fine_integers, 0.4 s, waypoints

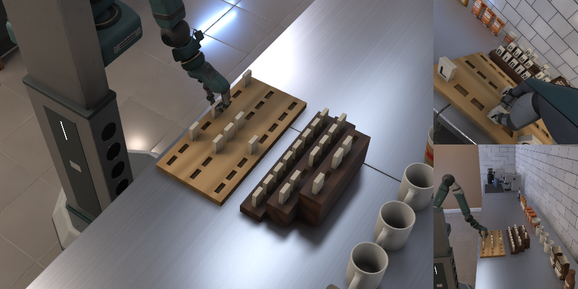R 75 -401 923, 1 0 -100, -1 -100 0, 7, tips 15 35 124, 24 58 125, 7 58 125. Base. Camera -839 -1092 2099, 52 39 -76, 58 -81 -2
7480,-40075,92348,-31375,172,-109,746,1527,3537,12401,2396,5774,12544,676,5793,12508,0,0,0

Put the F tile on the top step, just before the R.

7490,-40132,93214,-31378,175,-104,0,1664,4916,11963,2243,4977,12237,554,5043,12211,17,0,-1
